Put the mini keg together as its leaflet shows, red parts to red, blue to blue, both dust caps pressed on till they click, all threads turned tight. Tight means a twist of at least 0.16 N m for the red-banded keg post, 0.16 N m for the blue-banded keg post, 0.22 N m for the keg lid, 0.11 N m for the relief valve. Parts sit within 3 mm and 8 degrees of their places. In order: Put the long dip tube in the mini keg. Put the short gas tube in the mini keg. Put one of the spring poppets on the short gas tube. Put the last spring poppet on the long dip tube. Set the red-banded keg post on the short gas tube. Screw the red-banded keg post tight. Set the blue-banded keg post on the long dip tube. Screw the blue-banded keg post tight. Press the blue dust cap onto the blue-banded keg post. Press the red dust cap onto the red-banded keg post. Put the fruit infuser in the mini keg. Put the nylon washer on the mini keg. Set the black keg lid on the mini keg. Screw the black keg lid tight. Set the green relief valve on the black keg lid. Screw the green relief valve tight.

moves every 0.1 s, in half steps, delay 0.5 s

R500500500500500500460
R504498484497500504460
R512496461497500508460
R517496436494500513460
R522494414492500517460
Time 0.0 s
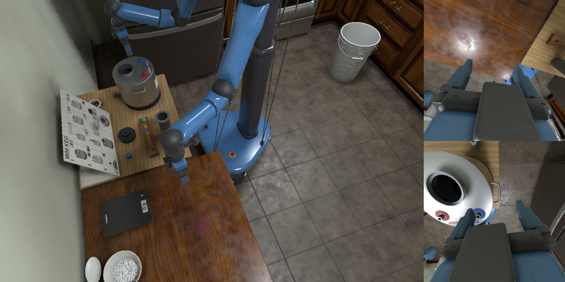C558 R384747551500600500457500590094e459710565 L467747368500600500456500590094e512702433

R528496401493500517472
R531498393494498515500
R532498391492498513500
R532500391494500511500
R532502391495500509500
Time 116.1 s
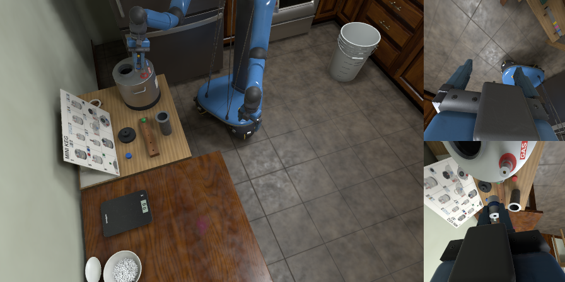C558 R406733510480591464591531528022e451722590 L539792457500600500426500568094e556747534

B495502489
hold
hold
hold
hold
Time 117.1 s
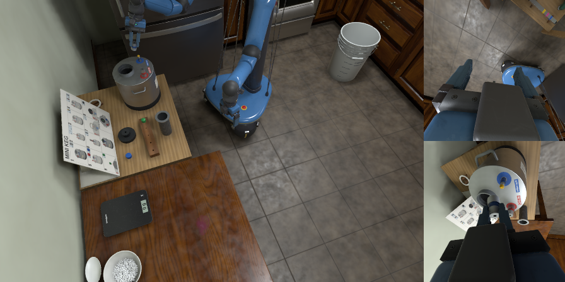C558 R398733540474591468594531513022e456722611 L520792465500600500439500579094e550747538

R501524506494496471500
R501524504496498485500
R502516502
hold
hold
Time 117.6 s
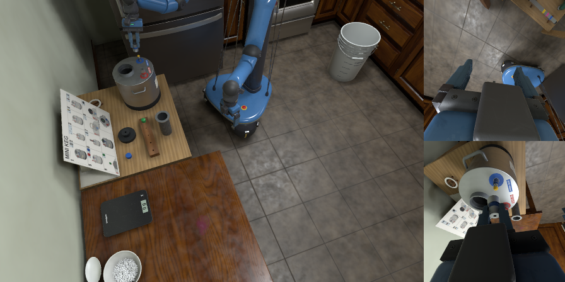C558 R399736541500593464599506515022e449717613 L520792465500600500439500579094e551747538

hold
hold
R500504500
R500508500
R500510500
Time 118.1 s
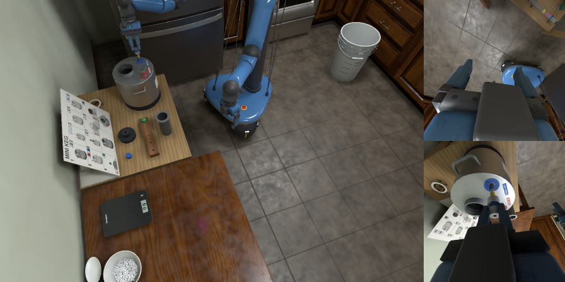C558 R399740541506593463599500516022e448717614 L520792465500600500439500579094e551747538

R500510500
R500510500
R500510502
R500510502
R500510500
R500510500
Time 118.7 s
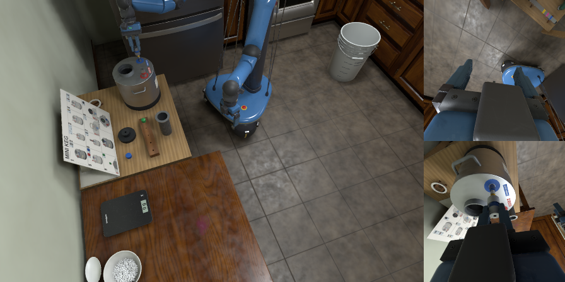C558 R399742541506593463599500516022e448718615 L520792465500600500439500579094e551747538

R502510500
R502510502
R500508502
R500508500
R500510500
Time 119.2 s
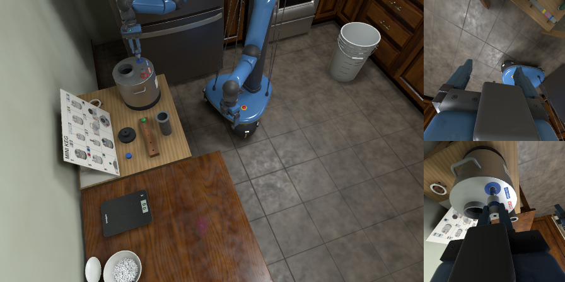C558 R399745541506593463599500516022e449719615 L520792465500600500439500579094e551747538

R500510500
R500510500
R502510502
R502510502
R502514502
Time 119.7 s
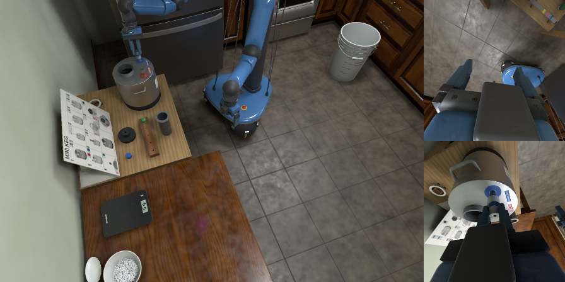C558 R399748541506593463599500516022e449720616 L520792465500600500439500579094e551747538

R500500500
hold
R500500500500500500500
hold
hold
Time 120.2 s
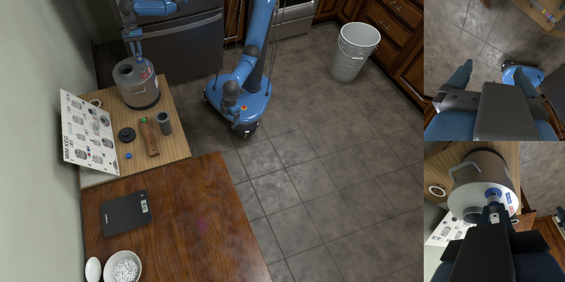C558 R399749541505592462599501516022e450721616 L521792465500600500439500579094e551747538

hold
R500498500
R500494500
hold
R502494500502500498500
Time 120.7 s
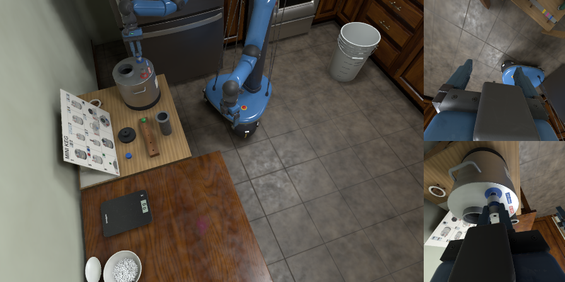C558 R399749541506592462599500516022e450721616 L520792465500600500439500579094e551747538

R504498503
R502504502
R500510500
R500514500
R498500500500500500500
